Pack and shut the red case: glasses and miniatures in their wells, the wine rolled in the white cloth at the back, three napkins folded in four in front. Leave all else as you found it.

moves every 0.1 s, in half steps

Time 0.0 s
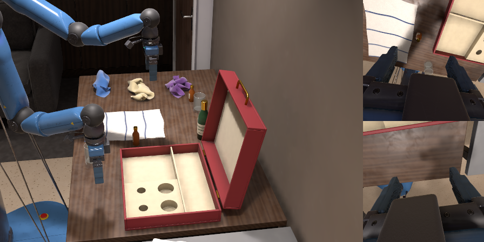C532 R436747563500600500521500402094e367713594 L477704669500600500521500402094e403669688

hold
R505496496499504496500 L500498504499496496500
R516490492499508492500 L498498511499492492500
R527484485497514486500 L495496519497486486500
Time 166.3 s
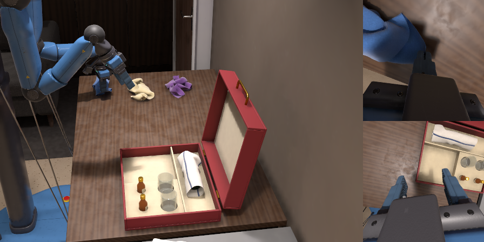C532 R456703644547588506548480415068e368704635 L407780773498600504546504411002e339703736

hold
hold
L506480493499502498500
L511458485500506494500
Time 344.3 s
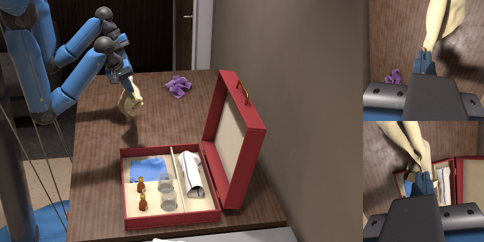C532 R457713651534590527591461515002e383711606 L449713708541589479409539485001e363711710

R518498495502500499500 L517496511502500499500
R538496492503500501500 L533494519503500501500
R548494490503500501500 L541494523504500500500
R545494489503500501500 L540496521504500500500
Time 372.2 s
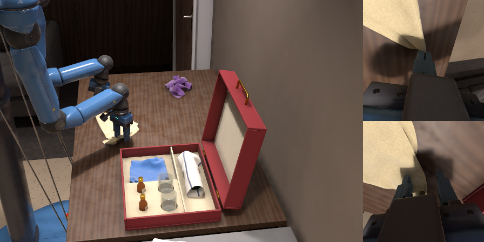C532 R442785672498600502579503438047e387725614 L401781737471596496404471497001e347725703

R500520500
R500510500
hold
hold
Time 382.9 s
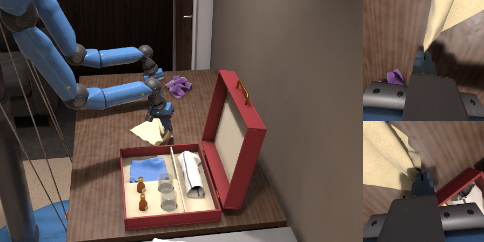C532 R495772671528595516593477470002e410703622 L484772744532595493406531488001e390705721

R520520503499502498500 L519520505502500499500
R509508501 L510508503
R500500500500500500500
hold
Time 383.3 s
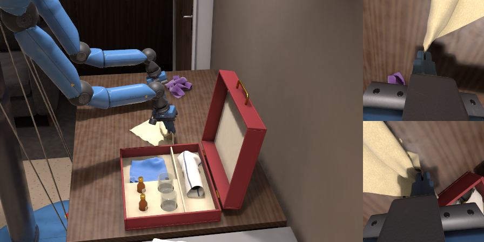C532 R498774672529595515592477469002e413702624 L487775744532595494406531488001e394704722

R500498500
hold
hold
hold
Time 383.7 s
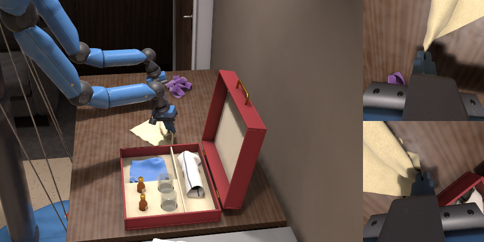C532 R498774672529595515592477469002e413702624 L487775744532594494406531488001e393704722

R500498500500500500528
hold
hold
hold
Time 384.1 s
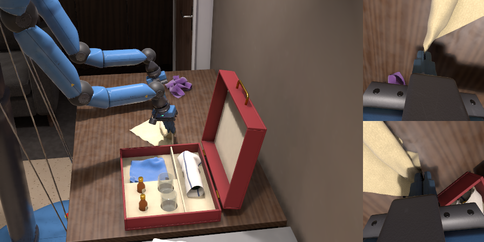C532 R498774672529595515592477469013e413702624 L487774744532594494406531488001e393704722

hold
hold
hold
hold
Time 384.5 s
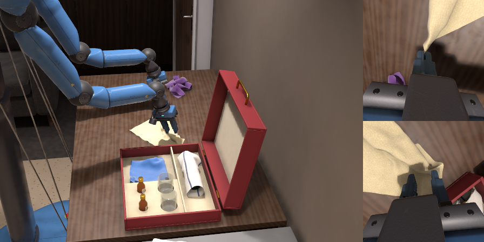C532 R498774672529595515592477469030e413702624 L487775744532594494406531488001e393704722

hold
R496484500500500500503
R491468499498500501507
R478462504498498501500
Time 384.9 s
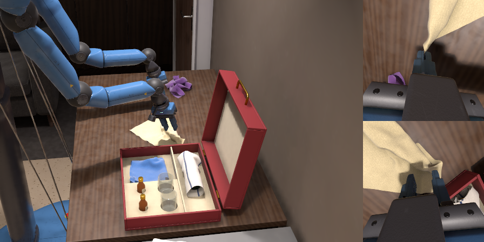C532 R497770672529595515592477469037e412702623 L487775744532594494406531488001e393704722

R465464509498496501506
R455472516494490507500
R447482523491484510500
R441492529491482510500
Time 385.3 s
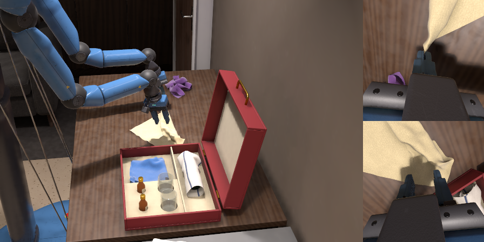C532 R486764676523596513596480479038e407704623 L487774744532594494406531488001e393704722

R437500531491482510504
R437502531489482511500
R437506531489482511500
R439512530492482512500
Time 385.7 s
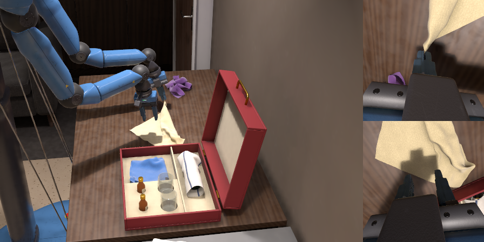C532 R472765683514599508599486494042e404705626 L487774744532594494406531488001e394704722

R441520529492484512500
R443528529494486511500
R443532529494486511500
R444532528494486511500
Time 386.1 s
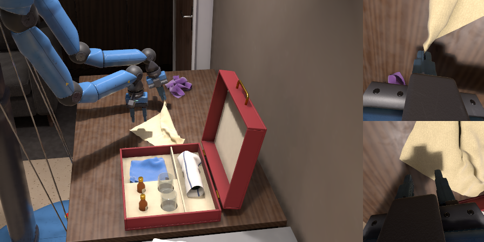C532 R459772689505600503600495505042e402704629 L487774744532594494406531488001e393704722

R449532528495488508500
R459526522497490508500
R472518515496492506500
R486508508
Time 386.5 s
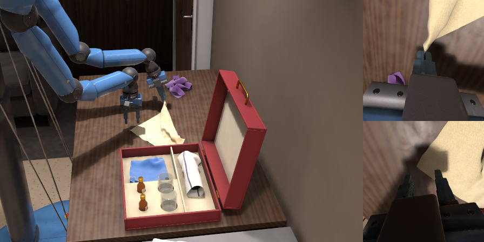C532 R451777693500600499599500512042e401703633 L487774744532594494406531488001e393704722

R494502502
hold
hold
R498506501502502499500
R496514501501504497500
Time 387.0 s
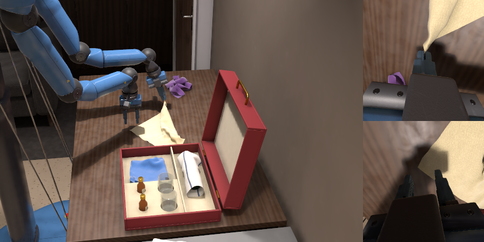C532 R451778694500600500599500512042e401703633 L487774744532594494406531488001e393704722

R494524502499508498500
R495528504500510496500
R495530504500508496500
R494530502501506497500
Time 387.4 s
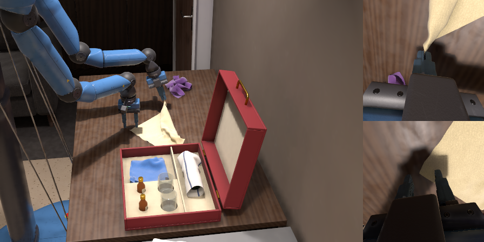C532 R450783694503600500600497506042e401703634 L487774744532594494406531488001e393704722

R496524501
R498516501
R500508500
hold
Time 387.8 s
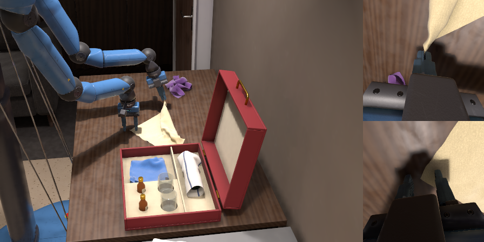C532 R449788695503600500600497504042e401703635 L487774744532594494406531488001e393704722

hold
hold
R500504500
R500508500
R500510500
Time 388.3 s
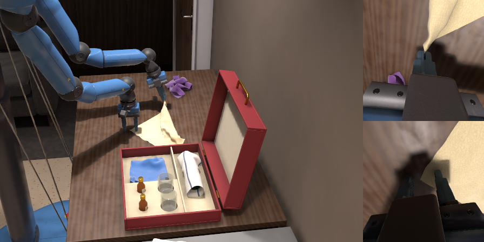C532 R449789695504600500600496504042e402702635 L487774744532594494406531488001e393704722

R500510500
hold
hold
hold
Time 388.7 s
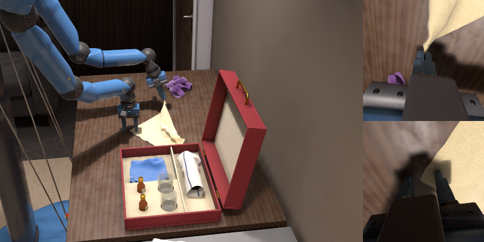C532 R449789694503600500600497504042e402702635 L486774744532594494406531488001e393704722

R500506500499500498496
R503506501499500498491
hold
R506506500501502497494
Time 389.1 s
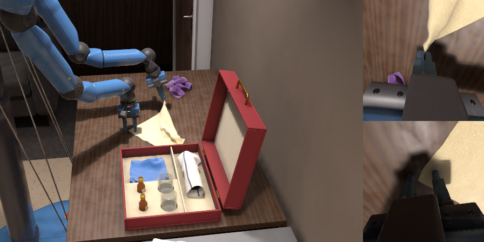C532 R449789695503600500600497504030e402702636 L486774744532594494406532488001e393704722

R506506500
R506506500500500500495
R506506500499500498495
R504506499499500498496
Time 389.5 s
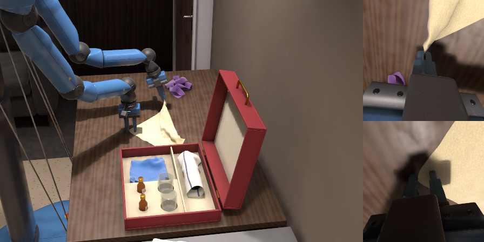C532 R450789695504600500600496504024e403702636 L487774744532594494406531488001e393704722

R502506499500500500500
R504506499500500500490
R504506499500500500490
R502506499500500500493
